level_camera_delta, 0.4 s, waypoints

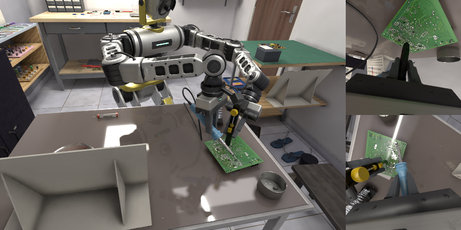R 135 384 490, 10 99 -8, -63 0 -77, 19. L 211 421 513, -47 67 -58, 77 0 -63, 21. Base. Camera 1242, 2 57 82, 100 -3 0

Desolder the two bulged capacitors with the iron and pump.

R491500488500500500481 L502488503500500500479 B500500500
